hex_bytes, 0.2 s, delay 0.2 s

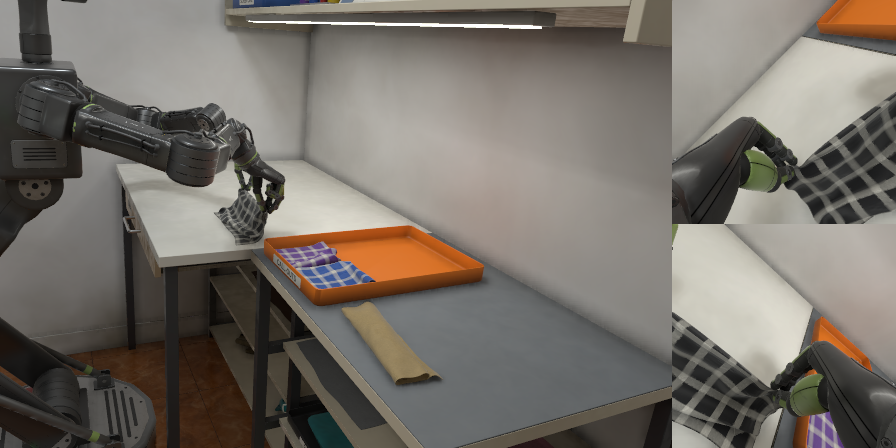R -149 430 1448, 2 100 -1, 89 -2 45, 0, tips 15 37 125, 25 49 125, 7 51 126, -10 42 56, -22 42 51. L -233 430 1659, 0 100 1, -95 0 -31, 0, tips 13 -39 125, 25 -49 125, 5 -51 125, -10 -43 56, -22 -42 51. Base. Camera 1318, 2 30 95, 100 -7 0

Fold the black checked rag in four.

8337426D1800800800FFF8008008008008008008008008008008008008008008007E88DB6CC800800800FFF800800800800800800800800800800800800800800800800800800
